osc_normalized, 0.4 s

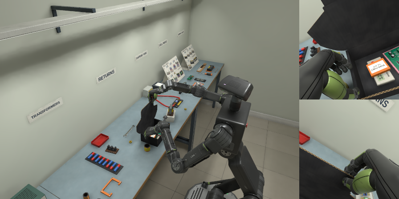R 661 -68 291, 19 14 -97, 98 2 19, 0, tips 16 39 124, 24 51 125, 5 52 124, -13 51 122, -27 50 109. L 553 112 96, 5 -24 -97, -99 -11 -2, 46, tips 15 -16 125, 21 -77 125, 4 -77 125, -12 -78 122, -28 -80 109. Base. Camera -52 1200 1185, 43 -74 -52, -87 -49 -1

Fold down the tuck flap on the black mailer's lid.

[-0.166, -0.004, -0.016, 0.006, -0.493, -0.012, 1.00, 0.000, 0.000, 0.000, 0.000, 0.000, 0.000, 0.000, 0.000, 0.000, 0.000, 0.000, 0.000, 0.000, 0.000, 0.000, 0.000, -0.002, 0.002, 0.000, 0.000, 0.000, 0.05, 0.000, 0.000, 0.000, 0.000, 0.000, 0.000, 0.000, 0.000, 0.000, 0.000, 0.000, 0.000, 0.000, 0.000, 0.000, 0.000, 0.000, 0.000]
